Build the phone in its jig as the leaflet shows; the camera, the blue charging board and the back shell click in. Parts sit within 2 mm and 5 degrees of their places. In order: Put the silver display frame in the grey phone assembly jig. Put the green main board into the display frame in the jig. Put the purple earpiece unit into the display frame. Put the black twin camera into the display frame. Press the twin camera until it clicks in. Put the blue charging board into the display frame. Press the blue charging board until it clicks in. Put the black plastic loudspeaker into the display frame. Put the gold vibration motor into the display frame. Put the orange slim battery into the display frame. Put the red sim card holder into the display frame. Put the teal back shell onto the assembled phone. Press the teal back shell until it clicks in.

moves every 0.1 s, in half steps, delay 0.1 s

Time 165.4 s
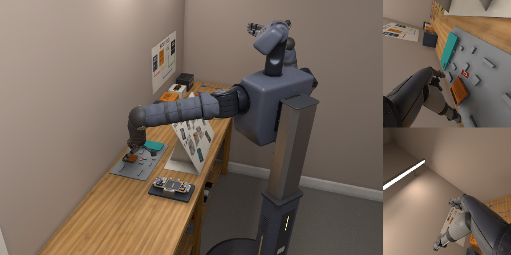C530 R589625738401489509510495599096t515488623i521606624m504606625r487607622l472604602e654709695 L437771648445582517471501404068t515509624i515396624m507456574r490460566l478461559e465673564

L498510499t500489500i500513500e502508501
L500510500i500506501e502510500
L500512498500502500500i500504500e502512500
L500510500i500502500
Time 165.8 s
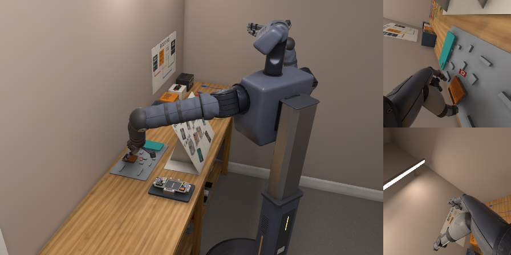C530 R589625738401489509510495599096t515488623i521606624m504606625r487607622l472604602e654709695 L437773648445582517471501404047t515495624i515410626m507456574r490460566l478461559e465675564

L500508500
L500510498
L500510498
L500510500
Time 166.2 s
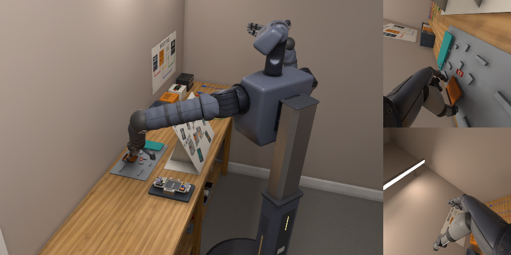C530 R589625738401489509510495599096t515488623i521606624m504606625r487607622l472604602e654709695 L436775648445582517470501404046t515495624i515412625m507456574r490460566l478461559e466677564

L500508500
L500504500
hold
L500500500
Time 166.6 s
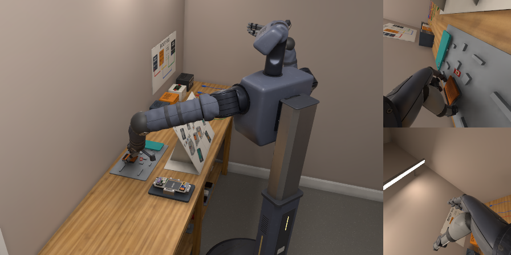C530 R589625738401489509510495599096t515488623i521606624m504606625r487607622l472604602e654709695 L437777648445582517470501404046t515495624i515412625m507456574r490460566l478461559e466678564

Lt500495500i500506500
hold
Lt500495500
Lt500496500i500505500
Lt500496500i500505500
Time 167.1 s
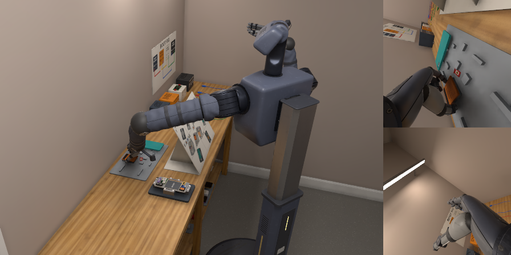C530 R589625738401489509510495599096t515488623i521606624m504606625r487607622l472604602e654709695 L437777648445582517470501404037t515489624i515418625m507456574r490460566l478461559e466678564

Li500505500
Lt500500501i500501500
Lt500494500i500506500m500500499r500500499l501500499
Lt501488499i501511499m500500497r500500497l501500497
Lt501485498i501514498
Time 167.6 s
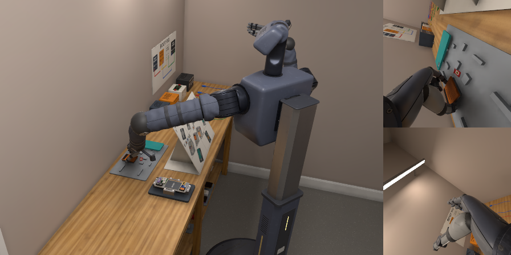C530 R589625738401489509510495599096t515488623i521606624m504606625r487607622l472604602e654709695 L437777648445582517470501404035t515488625i515421625m507456573r490460566l479461559e466678564

Lm500500497r500500497
Lt501485498i501516498m500500497r500500497l500500498
Lm500500497l500500498
Lm500500497r500500497l500499498
Lm500500497r500500497l501499498
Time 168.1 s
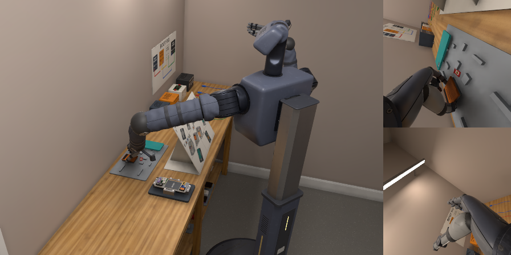C530 R589625738401489509510495599096t515488623i521606624m504606625r487607622l472604602e654709695 L437777648445582517470501404033t515487624i515421625m507456568r491460561l479461555e466678564

L500488500502502500500
L501468498m500500497r499499497l500499498
L511460479504500499500
L530464456511502502500
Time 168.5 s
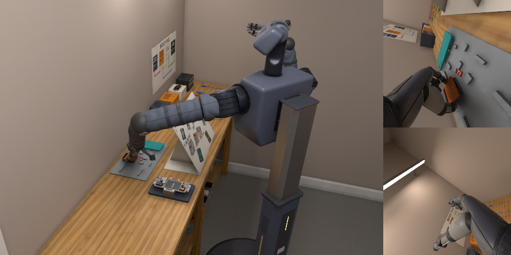C530 R589625738401489509510495599096t515488623i521606624m504606625r487607622l472604602e654709695 L437773648446582519470502405033t515487624i515421625m507456565r490459558l479459553e466674561

L550472432513502503500m500499498r500499499l500499498
L561476421515502503500e520484411
L572478423513500501500
L580478429508500498500t500485498r500499499
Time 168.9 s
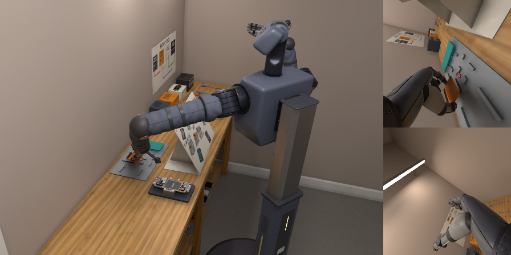C530 R589624738401489509510495599096t515488623i521606624m504606625r487607622l472604602e654709695 L448767633444579527469510406034t515487624i515421625m507455563r490458557l478458551e469671542

L583476435
L586476438501500496500
L585482436501500498500
L582490431504504501500
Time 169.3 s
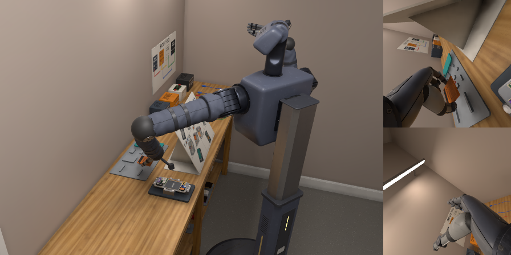C530 R589625738401489509510495599096t515488623i521606624m504606625r487607622l472604602e654709695 L466762619446579529469513406034t515487624i515421625m507455563r490458556l478458550e474664531

L579500425505506503500
L576506422500504502500
L572508423492498500500
L569508426485496497500
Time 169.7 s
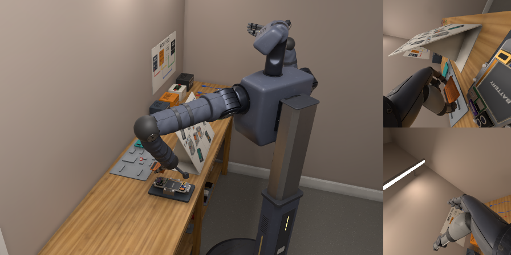C530 R589625738401489509510495599096t515488623i521606624m504606625r487607622l472604602e654709695 L483762603445578531467514407034t515487624i515421625m507455563r490458556l478458550e476661526

L562510432483494498500
L552510442485494497500
L537514458487494497500
L521520476
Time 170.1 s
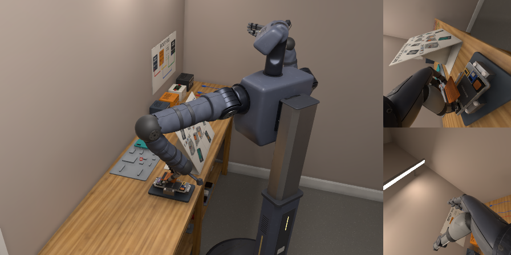C530 R590625738401489509510495599096t515488623i521606624m504606625r487607622l472604602e654709695 L495764589446582520471504404034t515487624i515421625m507455563r490458556l478458550e477660525

L510518491
L503508497498500500500
hold
hold
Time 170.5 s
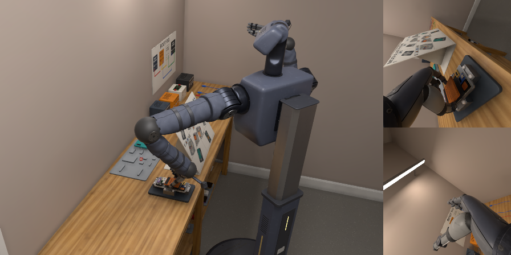C530 R589625738401489509510495599096t515488623i521606624m504606625r487607622l472604602e654709695 L497766587446582517472501404034t515487624i515421625m507455563r490458556l478458550e476662526

hold
hold
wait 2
L500500500
hold
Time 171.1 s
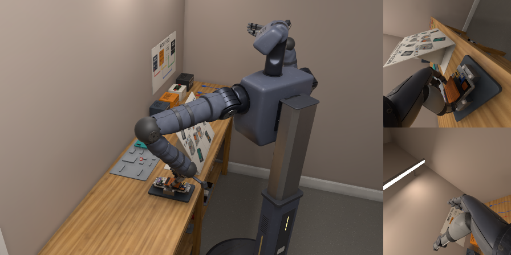C530 R589625738401489509510495599096t515488623i521606624m504606625r487607622l472604602e654709695 L497766587446582517472501404034t515487624i515421625m507455563r490458556l478458550e477662526

L500504502
L501508504500502500500
L501512504
L500510502500502498500
L500508500t500491499i501509499
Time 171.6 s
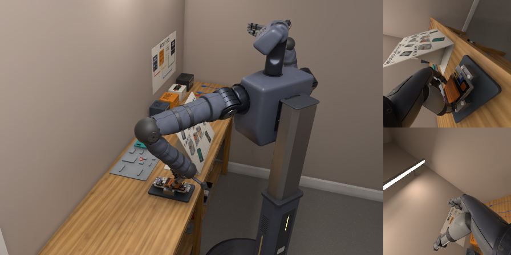C530 R589625738401489509510495599096t515488623i521606624m504606625r487607622l472604602e654709695 L497768587446582518471501404034t515487624i515421625m507455563r490458556l478458550e476664527

Lt500499500i500501500
Lt500501500i500499500
Lt500502500i500497500
Lt500504500i500496500
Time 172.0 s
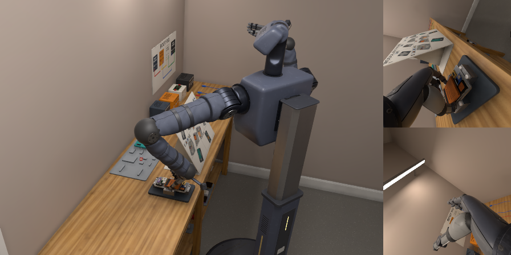C530 R589625738401489509510495599096t515488623i521606624m504606625r487607622l472604602e654709695 L497769587446583518471501404036t515489624i515420626m507455563r490458556l478458550e476665527

Lt500506500i500493500m500501502r500501502l500501501
Lt500504500m500501506r500501504l500501503
Li500497500l501502506
Lm500500506r500501507l500501504
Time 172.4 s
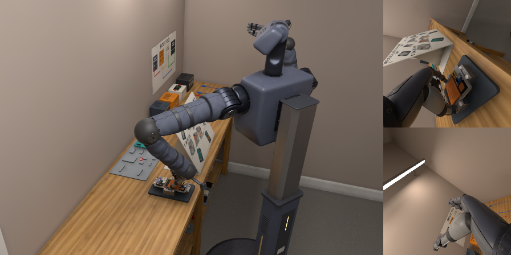C530 R589625738401489509510495599096t515488623i521606624m504606625r487607622l472604602e654709695 L497769587446583518471501404044t515494624i515413626m507456566r490459559l478459552e476664527

Lm500500506r500501505
Lr500501505l500500502
hold
Lm500500502
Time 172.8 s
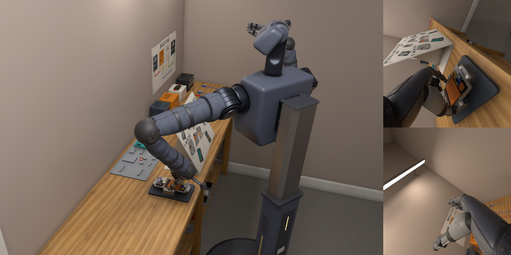C530 R589625738401489509510495599096t515488623i521606624m504606625r487607622l472604602e654709695 L497769587446583518471501404044t515494624i515413626m507456573r490460565l478460556e476664527

L500490500l500500502
L498470500
L496464501500498500500
L499478502
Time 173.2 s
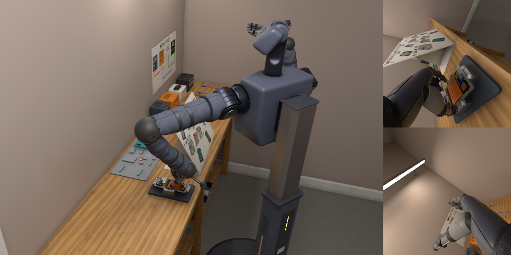C530 R589625738401489509510495599096t515488623i521606624m504606625r487607622l472604602e654709695 L497765588446583517471501404044t515494624i515413626m507456574r490460566l478460559e477660524

Ll501501501
hold
L500502498
Li500499500
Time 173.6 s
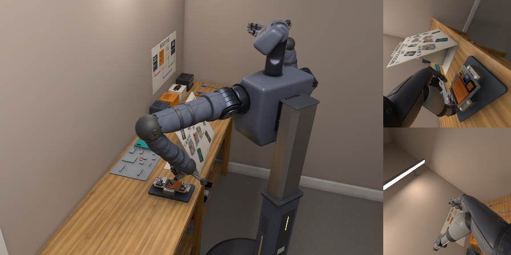C530 R589625738401489509510495599096t515488623i521606624m504606625r487607622l472604602e654709695 L496764588446583517471501404044t515494624i515413626m507456575r490460566l479461560e477660524

Lt500503500i500495500
Lt500510501i500488500
Lt500516500i500484499
Lt501515498i501487498
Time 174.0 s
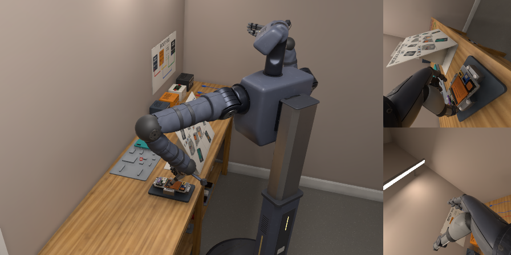C530 R590625738401489509510495599096t515488623i521606624m504606625r487607622l472604602e654709695 L497764588446583517471501404055t515500625i514404626m507456575r490460566l479461560e477660524

hold
Lt500505499
hold
hold
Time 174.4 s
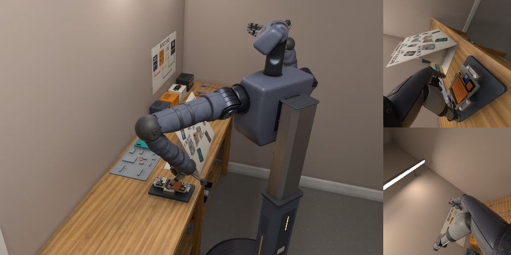C530 R589625738401489509510495599096t515488623i521606624m504606625r487607622l472604602e654709695 L497764588446583517471501404072t515513623i515396624m507456575r490460566l479461560e477660524

hold
L471492509507488494500t500489501i500506501
L447486517513476487500t500484501i500512501
L441486520514470482500t500485499i500512501
L450490522512470481500t500489494
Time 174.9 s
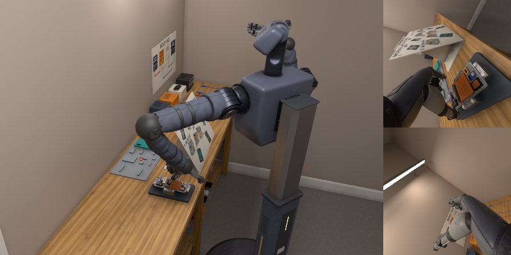C530 R589625738401489509510495599096t515488623i521606624m504606625r487607622l472604602e654709695 L490762590450585516483509402055t515501624i515406627m507456575r490460566l479461560e478657523

L458494522509470479500t500493493i500508490
L466494523507470480500t500496494i500509487
L474494521505470478500t500496493i500504492
L477494522505470476500t500498497i500500499
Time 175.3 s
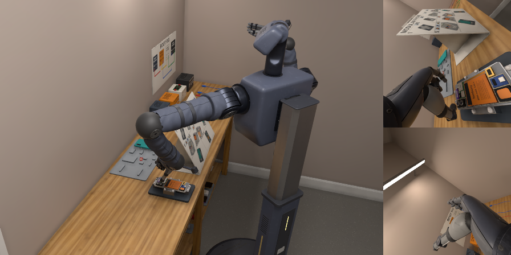C530 R589625738401489509510495599096t515488623i521606624m504606625r487607622l472604602e654709695 L481761594460591512507516401039t515491617i516418616m507456575r490460566l479461560e478656523

L481494523505472476500t500492496i500504501m500500498r500500499l500500499
L483494523503472477500t498499498i500502497m499500500r500500501l499500500
L485494522500472475500t500500498l500500501
L487494524500472475500m500500501r500500501l500500501
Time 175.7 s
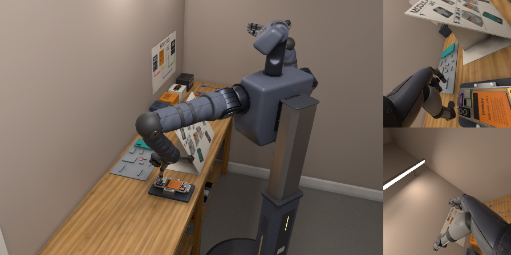C530 R589625738401489509510495599096t515488623i521606624m504606625r487607622l472604602e654709695 L478760599476597507531514406033t515486613i516420615m506457574r490460566l478461559e478656523

L485492524500472475500
L485490524500470475500t500501500
L483488525500470475500
L482488527500472475500
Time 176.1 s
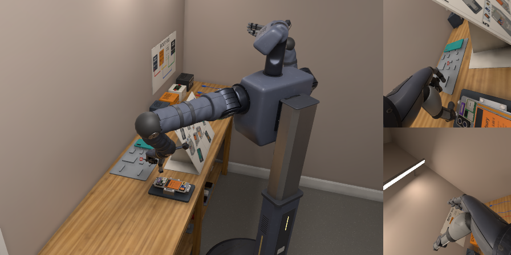C530 R589625738401489509510495599096t515488623i521606624m504606625r487607622l472604602e654709695 L475758604493600504552507415036t515488612i515418613m506456574r490460566l479461560e477657524

L476486528500472475500
L469484532500472475500
L460482540502470475500
L450482549503468477500
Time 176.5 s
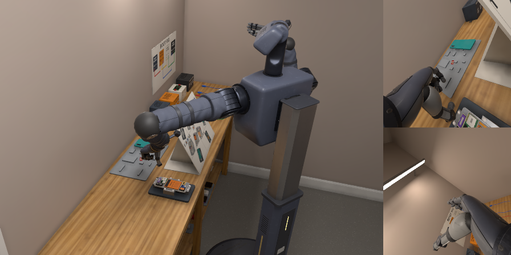C530 R589625738401489509510495599096t515488623i521606624m504606625r487607622l472604602e654709695 L470755611511599505569496428037t515489612i515418613m506456574r490460566l479461560e475659527

L444490567500468482500
L448500583495466487500e464534572
L464514589489466490500e463542593
L476522588485466496500e468544605
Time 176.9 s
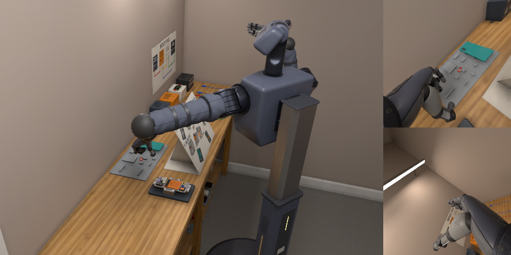C530 R589624738401489509510495599096t515488623i521606624m504606625r487607622l472604602e654709694 L459754626522597507583485447037t515489612i515418613m506456574r490460566l479461560e469666541

L495536580481466496500
L500536576480468501500
L504540567482472502500
L505542554486478503500
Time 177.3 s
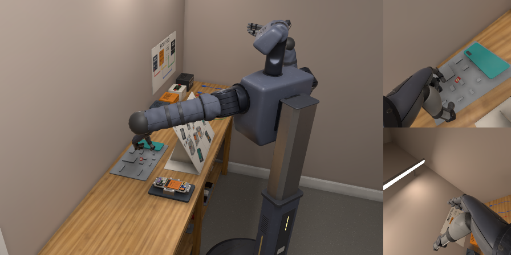C530 R589625738401489509510495599096t515488623i521606624m504606625r487607622l472604602e654709694 L458761643523597499593478471037t515489612i515418613m506456574r490460566l479461560e466676565

L504540532490486502500
L503532514497494503500
L500520502
L501508498500500500500
